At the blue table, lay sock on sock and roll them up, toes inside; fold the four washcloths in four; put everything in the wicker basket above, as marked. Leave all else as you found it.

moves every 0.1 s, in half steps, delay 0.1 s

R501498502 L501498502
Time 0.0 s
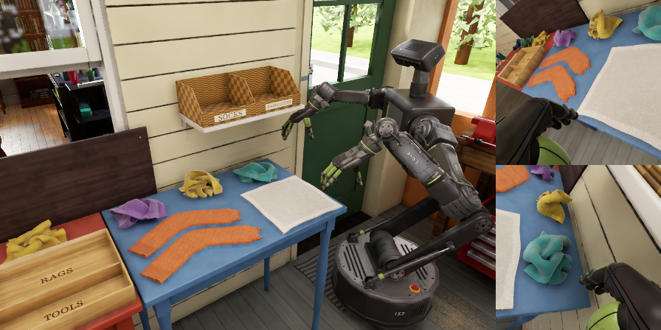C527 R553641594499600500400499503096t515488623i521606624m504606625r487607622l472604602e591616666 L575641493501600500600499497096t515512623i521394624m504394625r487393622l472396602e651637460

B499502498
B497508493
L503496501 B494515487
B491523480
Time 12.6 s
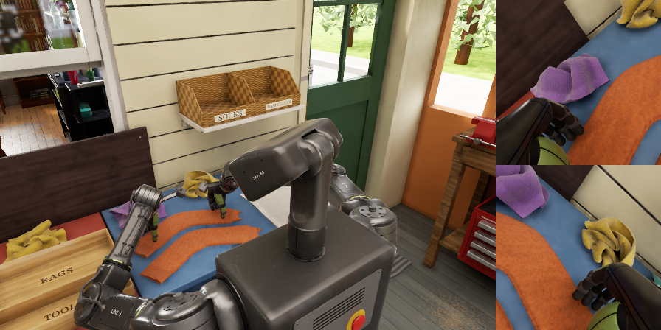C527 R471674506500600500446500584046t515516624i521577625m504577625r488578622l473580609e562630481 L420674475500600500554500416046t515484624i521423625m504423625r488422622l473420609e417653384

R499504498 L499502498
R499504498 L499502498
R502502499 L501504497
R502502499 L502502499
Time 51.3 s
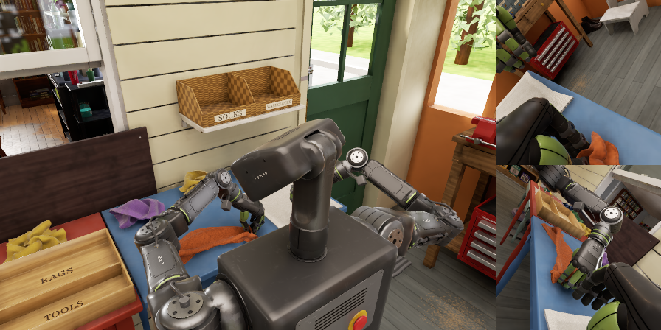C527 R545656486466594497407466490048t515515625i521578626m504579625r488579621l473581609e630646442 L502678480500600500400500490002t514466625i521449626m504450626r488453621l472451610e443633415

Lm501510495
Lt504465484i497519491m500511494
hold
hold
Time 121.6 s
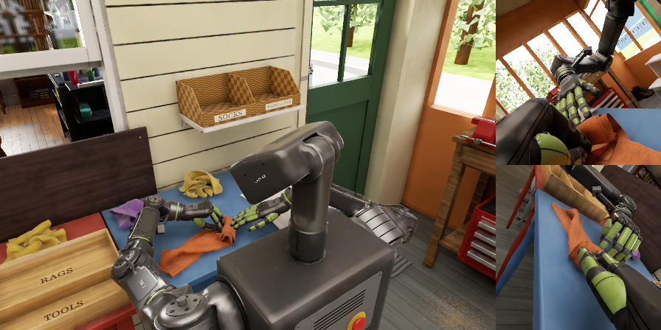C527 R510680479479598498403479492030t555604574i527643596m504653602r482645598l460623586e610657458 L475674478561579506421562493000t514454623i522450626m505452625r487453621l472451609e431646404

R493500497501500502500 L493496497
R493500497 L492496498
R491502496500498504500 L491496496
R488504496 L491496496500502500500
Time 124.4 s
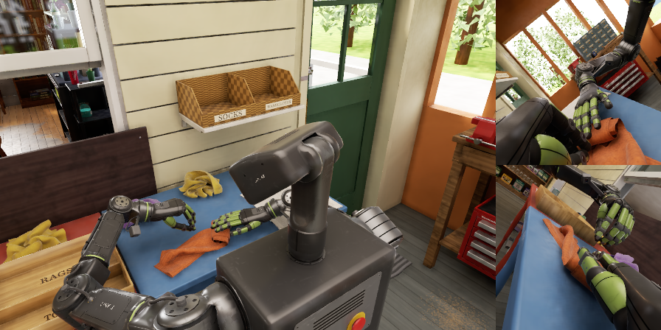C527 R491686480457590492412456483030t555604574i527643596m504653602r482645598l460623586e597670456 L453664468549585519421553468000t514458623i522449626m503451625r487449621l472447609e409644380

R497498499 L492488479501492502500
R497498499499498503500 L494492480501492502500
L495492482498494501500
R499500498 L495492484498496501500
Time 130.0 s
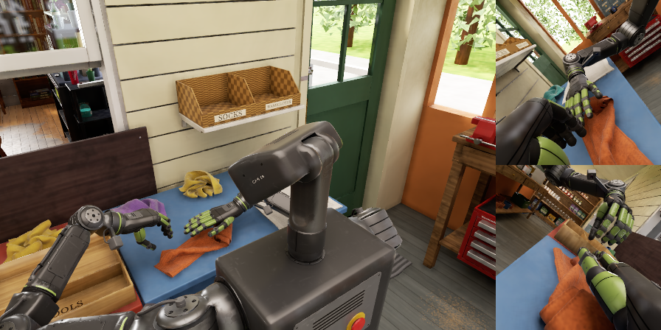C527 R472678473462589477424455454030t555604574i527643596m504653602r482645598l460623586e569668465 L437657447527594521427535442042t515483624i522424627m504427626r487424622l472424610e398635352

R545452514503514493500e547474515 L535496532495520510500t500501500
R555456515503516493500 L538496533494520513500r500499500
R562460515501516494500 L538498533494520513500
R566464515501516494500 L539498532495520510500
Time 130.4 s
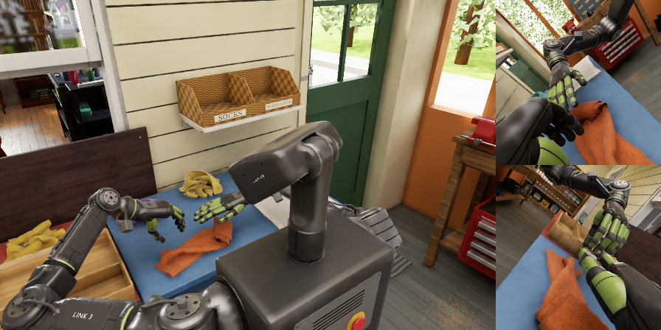C527 R483668477464592483416460462030t555604574i527643596m504653602r482645598l460623586e581663468 L444657454522597513416525452046t515484624i521423626m504423626r487422622l472421609e400632367

R569466515503516493500 L539496532495520510500
R572472516503516493500 L540496529494520513500
R573478515501516494500 L542498528494520513500
R571482514501514494500 L542498528496518512500
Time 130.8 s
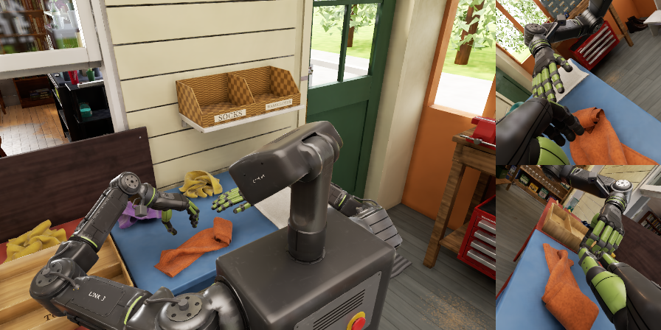C527 R496663481466593489411464471030t555604574i527643596m504653602r482645598l460623586e592659467 L452657460515599507408517464046t515484624i521423626m504423626r487422622l472421609e404630378

R566486515501512497500 L541498526496516512500
R567488516501508497500 L541500524496514512500
R569490515501506497500 L541502524497512514500e533478545
R568492514501506497500 L541502524497512514500
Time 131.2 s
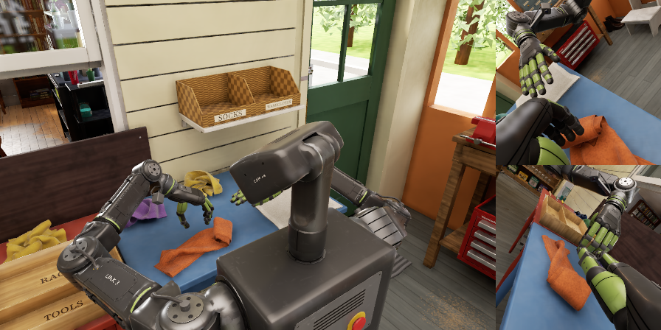C527 R512660485467594492408466478030t555604574i527643596m504653602r482645598l460623586e606653463 L460658466507600502404507474046t515484624i521423626m504423626r487422622l472421609e412627391

R568492514501506497500 L540502522497512514500
R564494511501506497500 L536504520499510513500
R559496510501506497500 L533504519500510512500
R550496508501504497500 L529504515499508510500
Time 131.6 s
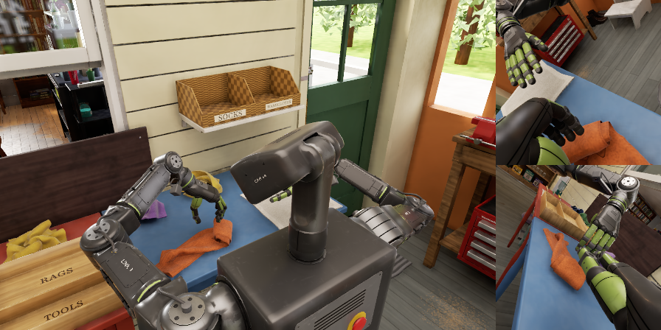C527 R527659488468595494407468483030t555604574i527643596m504653602r482645598l460623586e618647457 L468659472496600500402496483046t515484624i521423626m504423626r487422622l472421609e420622401

R539496506499504498500 L521502510498506508500
R527498504 L514500508499504506500
R515498502e513486491 L509500504499504503500
R507498500
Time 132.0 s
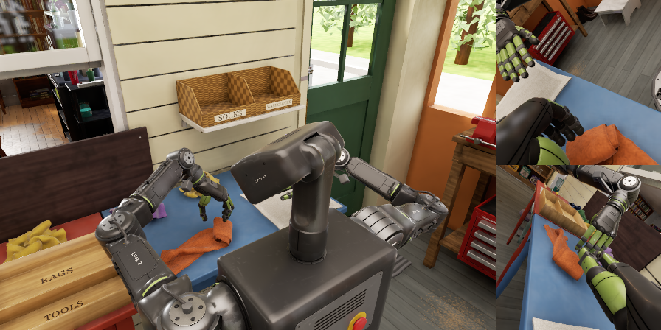C527 R535659490469595495406468485030t555604574i527643596m504653602r482645598l460623586e625641452 L473660474491600499401491488046t515484624i521423626m504423626r487422622l472421609e427621407

hold
hold
R500498496502502499500
hold
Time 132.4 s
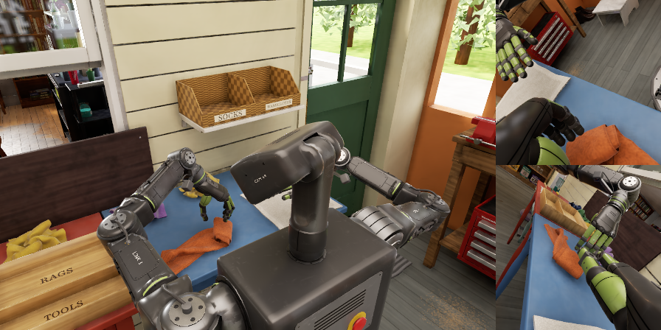C527 R535659490469595495406469485030t555604574i527643596m504653602r482645598l460623586e625641452 L473660474491600499401491488046t515484624i521423626m504423626r487422622l472421609e427621407

R501498497500500500500
hold
hold
hold
R498496497 L498498497
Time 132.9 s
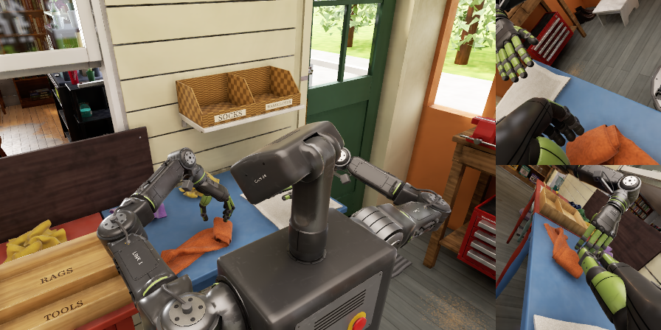C527 R535659490469595495406469485030t555604574i527643596m504653602r482645598l460623586e626640452 L473660474491600499401491488046t515484624i521423626m504423626r487422622l472421609e427621407

R497496495
L498498497
hold
hold
hold
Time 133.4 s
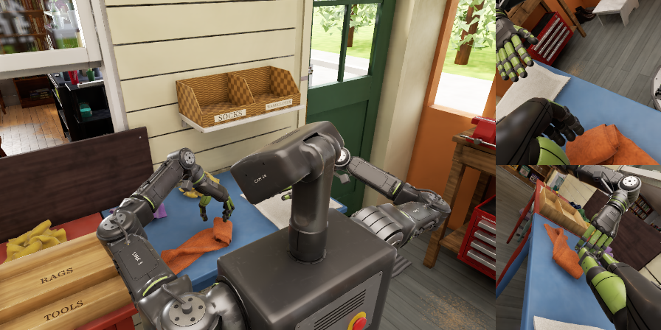C527 R535659490469595495406469485030t555604574i527643596m504653602r482645598l460623586e626640452 L473660474491600499401491488046t515484624i521423626m504423626r487422622l472421609e427621406

L506500498501500502500t500497500i500503499m500502499r500504500l500504500
L514502503t501487499i500508499m500504499
L524506508500504504500t500496500i500503500m500502500
L534512512500506507500t501487497i500507499m500505499
L536516512499504510500t500504500i500498500m500501500
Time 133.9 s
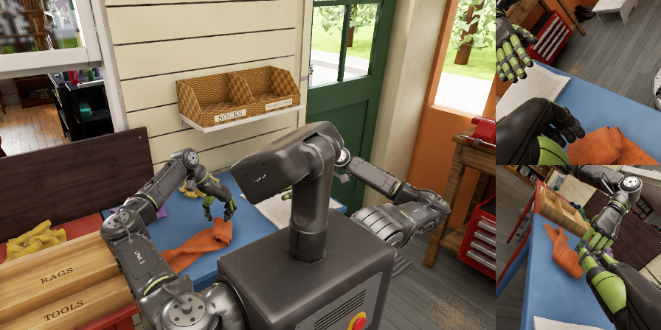C527 R535659489469595495406469485030t555604574i527643596m504653602r482645598l460623586e626640452 L476661475489599499401489489034t515476624i521428625m504426625r487426622l472424609e429621408

L533518510499504510500e535492521
L523520507501506509500t499507502
L515522505501506509500
L507528500
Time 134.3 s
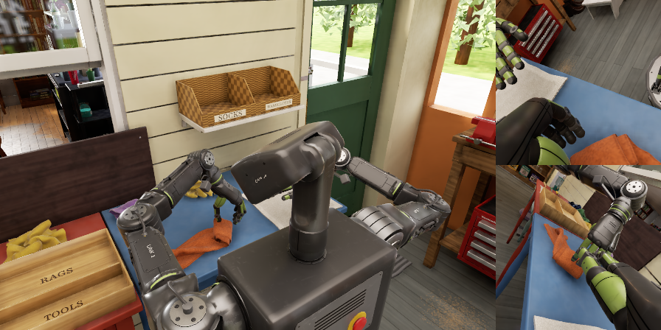C527 R535659490469595495406469485030t555604574i527643596m504653602r482645598l460623586e626640452 L483666478481598499402481494038t515480624i521427625m504427625r487426622l472424609e438620413

L502530499
L499532498
L499530498
L500524496
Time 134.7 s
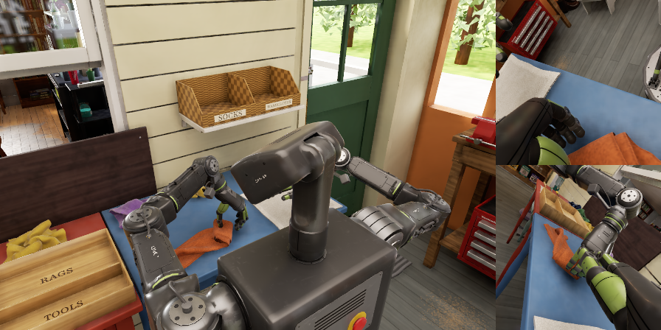C527 R535659490469595495406469485030t555604574i527643596m504653602r482645598l460623586e626640452 L483672479480598499402480495038t515480625i521427625m504427625r487426622l472424609e438623414

L500516496
hold
hold
Lt501500499
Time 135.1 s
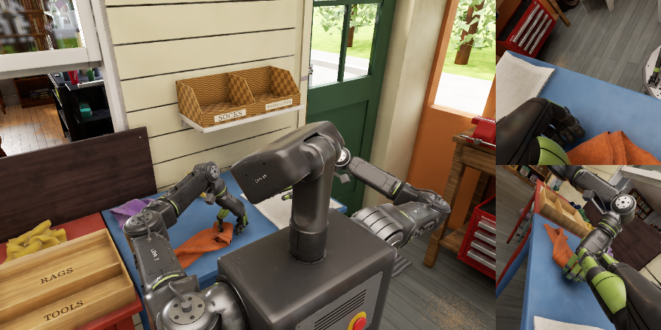C527 R535659489469595495406469485030t555604574i527643596m504653602r482645598l460623586e626640452 L483676479480598499402480495038t514480624i521427625m504427625r487426622l472424609e438626413

hold
Lt501494499i500504500m500504500r500505500l500506500
Lt501496500
L498498497i500504500m500505500r500505500l500506500
L496498498t500497500i500504500m500504500r500505500l500505500
L493498497501500497500i500504500m500504500r500505500l500505500
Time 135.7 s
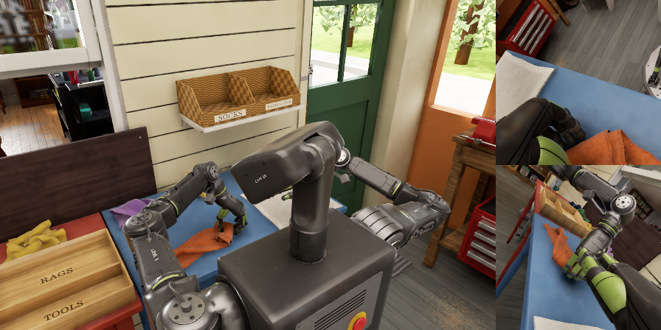C527 R535659490469595495406469485030t555604574i527643596m504653602r482645598l460623586e626640452 L483676479480598499402480494031t515477624i521430625m504431625r487431622l472430609e438626413

L492498498t500497500i500504500m500505500r500505500l500505500
L492498498500502496500t500497500i500504500m500505500r500505500l500505500
L491498496t500497500i500504500m500505500r500505500l501505500
L491500496501500497500t500497500i500504500m500505500r500505500l501505500
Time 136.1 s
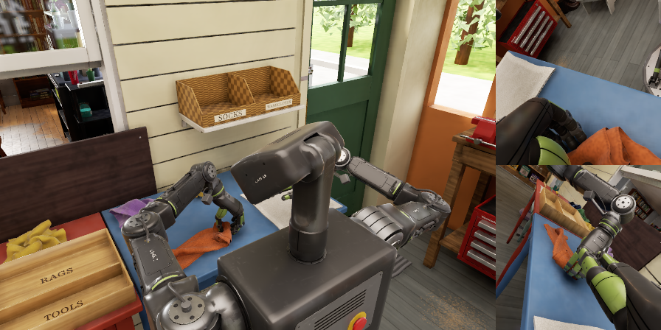C527 R535659489469595495406469485030t555604574i527643596m504653602r482645598l460623586e626641452 L482676479482598499402482495022t515473624i521436625m504437625r487438622l472437609e437626413

L491498496501500497500t500497500i500504500m500505500r500506500l500505500
L492498498500500496500t500496500i500504500m500505500r500506500l500505500
L492498498t500501501i500504500m500505500r500506500l500505500
R499498498 L492500498501500497500i500505500m500506500r500506500l500505500
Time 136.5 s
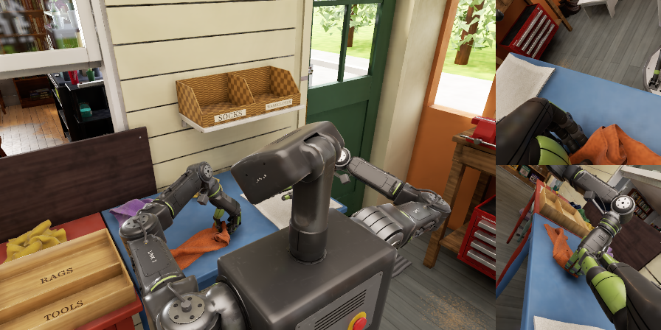C527 R535659489469595495406469485030t555604574i527643596m504653602r482645598l460623586e626641452 L480676478484599499401484495014t515470624i521440625m504442626r487445622l472443609e436627412

L493500497501500497500i500505500m500506499r500506500l500505500
Li500505500m500506500r501505499l500504500
Li500506500m500506500
Li500506499m500505499
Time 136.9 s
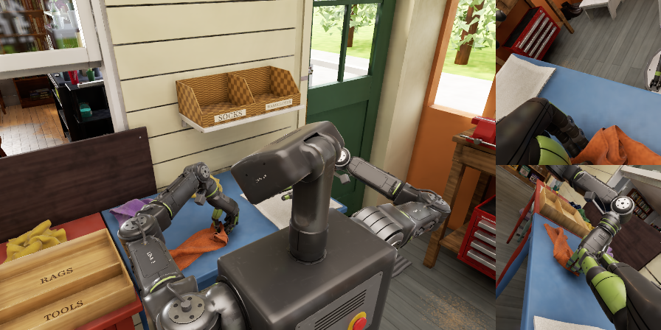C527 R535659490469595495406469485030t555604574i527643596m504653602r482645598l460623586e626641452 L479676478486599499401486495011t515472625i521445626m504448626r487452622l472450609e435627412

Li500507498
Lt501482496i500507497m501505497
Lt503471491i499511495m501507496
Lt504464486i498515493m501510495
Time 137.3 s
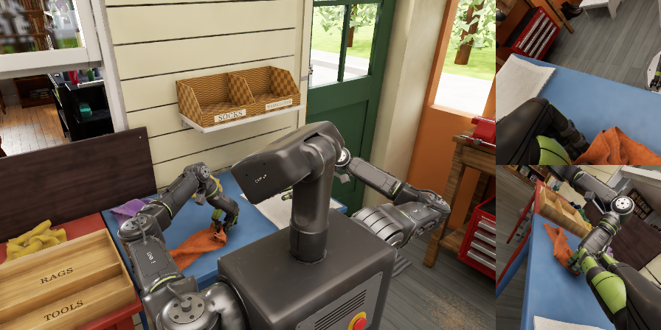C527 R535659490469595495406469485030t555604574i527643596m504653602r482645598l460623586e626641452 L479676478486599499401486495004t515470625i521451625m504452626r488453621l472451609e435627412

hold
Lt504467486i498517492
Lt504467486i497518492
Lt504466486i497518492
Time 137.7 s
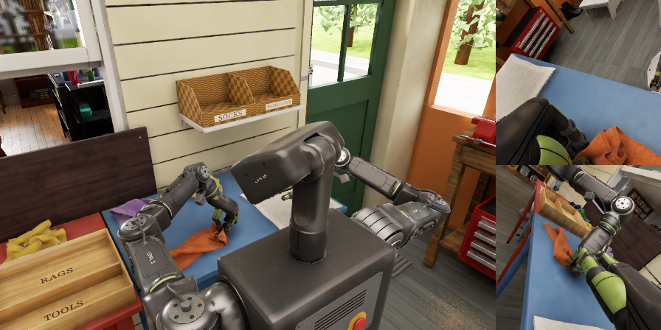C527 R535659490469595495406469485030t555604574i527643596m504653602r482645598l460623586e626641452 L479676478486599499401486495002t515468625i522450625m502452626r488453621l472451609e435627412

Lt504466485i499519491
Li498520491
Li497519491
L498498497
L498496497501500497500i497519491
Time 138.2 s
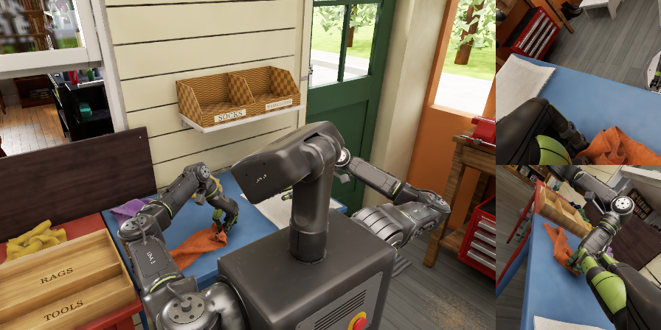C527 R535659490469595495406469485030t555604574i527643596m504653602r482645598l460623586e626641452 L479676478486599499401486495001t515467625i522450626m502452626r488453621l472451609e435627412

L496494498501498494500
L494492499500498493500
L493486497502496492500
L491482496501496487500
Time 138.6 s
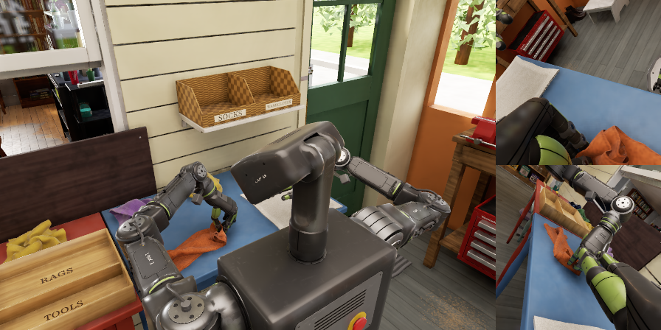C527 R535659490469595495406469485030t555604574i527643596m504653602r482645598l460623586e626641452 L478674479490600499401490493001t515467625i521450626m502452626r488453621l472451609e434628411

L486478497501496483500
L483478496502494480500
L482478495503492479500t504466485e475504483
L480480494503490479500
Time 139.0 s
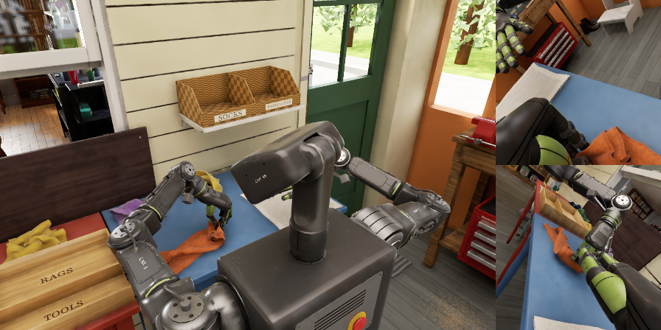C527 R535659490469595495406469485030t555604574i527643596m504653602r482645598l460623586e626641452 L476671478503600500401503490001t515467625i521450626m502451626r488453621l472451609e431629408

L477484493505488478500
L474486493505486475500
L471486492505486475500
L470490491505484475500
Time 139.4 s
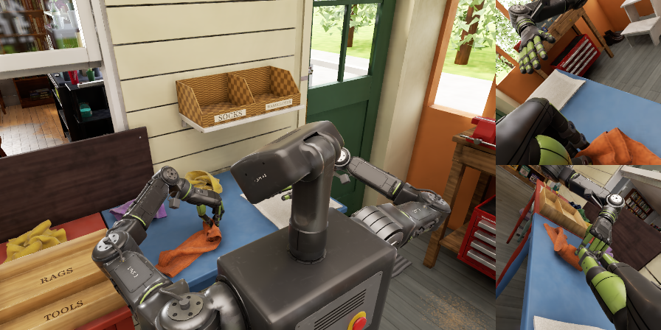C527 R535659490469595495406469485030t555604574i527643596m504653602r482645598l460623586e626640452 L471667478520598505404520481001t515466625i521449626m502451626r488453621l472451609e424632402

L471494488504484476500
L473498487505482478500
L474500486508482479500
L473504484509482477500
